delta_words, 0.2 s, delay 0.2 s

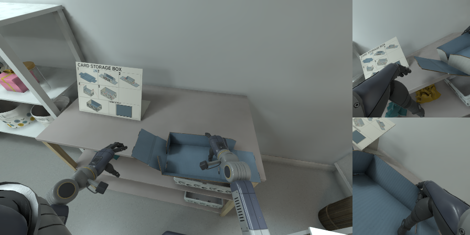R 159 624 410, -12 89 43, -7 -44 90, 78, tips 15 -16 121, 16 110 122, 6 43 74, -10 40 66, -22 39 59. L -239 588 314, 29 88 37, -11 41 -90, 96, tips 15 12 123, 21 -104 125, 4 -106 125, -13 -107 122, -28 -104 102. Base. Camera 1463, 0 72 70, 100 0 0

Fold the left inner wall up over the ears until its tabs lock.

R left 2 down 15 near 3 tipnear 2 ccw 1 close 15t501500500i500481505m501503504r500500500l501501499 L right 20 down 7 near 4 cw 1 tipright 2t500500500i500498500m500500501l501500500 B500500500
